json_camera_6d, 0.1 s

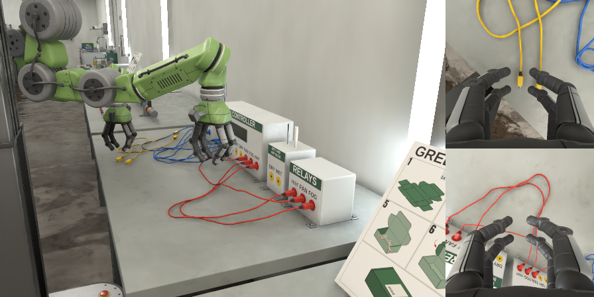R -26 21 1000, 0 96 29, -86 -15 49, 22, tips 18 -19 147, 18 19 146, -18 19 147, -18 -19 146. L -377 -9 1422, 0 96 29, 97 7 -24, 31, tips 18 23 147, 18 -23 146, -18 -24 146, -18 23 147. Base. Camera 454, 0 -96 -29
{"right": {"position": [-0.026, 0.021, 1.000], "rotation": [-0.510, 0.252, -0.823, -0.860, -0.150, 0.487], "gripper": 0.022, "thumb": [0.018, -0.019, 0.147], "index": [0.018, 0.019, 0.146], "middle": [-0.018, 0.019, 0.147], "ring": [-0.018, -0.019, 0.146]}, "left": {"position": [-0.377, -0.009, 1.422], "rotation": [0.254, -0.281, 0.925, 0.967, 0.073, -0.243], "gripper": 0.031, "thumb": [0.018, 0.023, 0.147], "index": [0.018, -0.023, 0.146], "middle": [-0.018, -0.024, 0.146], "ring": [-0.018, 0.023, 0.147]}, "base": [0.000, 0.000, 0.000]}

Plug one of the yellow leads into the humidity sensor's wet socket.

{"right": {"position": [-0.026, 0.021, 1.000], "rotation": [-0.510, 0.252, -0.823, -0.860, -0.151, 0.487], "gripper": 0.023, "thumb": [0.018, -0.019, 0.147], "index": [0.018, 0.020, 0.146], "middle": [-0.018, 0.019, 0.147], "ring": [-0.018, -0.019, 0.146]}, "left": {"position": [-0.376, 0.007, 1.429], "rotation": [0.266, -0.280, 0.922, 0.964, 0.077, -0.255], "gripper": 0.022, "thumb": [0.018, 0.018, 0.147], "index": [0.018, -0.019, 0.146], "middle": [-0.018, -0.019, 0.146], "ring": [-0.018, 0.018, 0.147]}, "base": [0.000, 0.000, 0.000]}
